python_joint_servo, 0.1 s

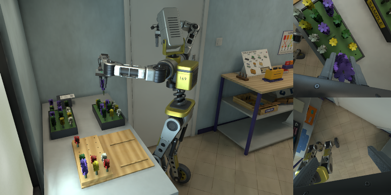R joints 10 129 18 104 -45 104 -158, 297 -359 475, 0 0 -100, 0 -100 0, 110. L joints 96 26 -95 76 87 -102 144, 520 183 236, -4 26 -96, 99 10 -1, 28. Torso joints 458. Base. Camera -467 1410 839, 41 -81 -41, -89 -45 0
right.servo_j([0.173, 2.244, 0.306, 1.817, -0.780, 1.807, -2.749])
right.gripper.move(0.110)
left.servo_j([1.674, 0.456, -1.651, 1.323, 1.523, -1.783, 2.518])
left.gripper.move(0.028)
torso.move(0.458)
base.move(0.000, 0.000, 0.000)

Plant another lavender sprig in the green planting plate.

left.servo_j([1.591, 0.439, -1.670, 1.306, 1.465, -1.705, 2.529])
left.gripper.move(0.000)
